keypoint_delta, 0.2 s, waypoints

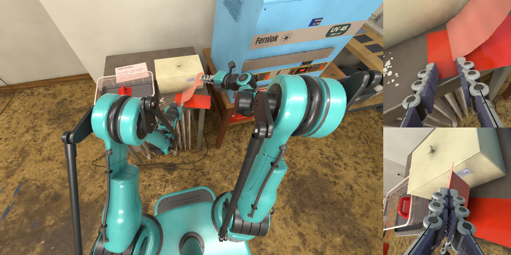R 59 595 638, -62 48 62, 58 81 -5, 0. L -78 745 590, 9 56 82, 99 0 -11, 28. Camera 765, 0 86 51, 100 0 0

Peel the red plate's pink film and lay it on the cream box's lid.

R472429505515524498519520498 L500503502500505496500505496
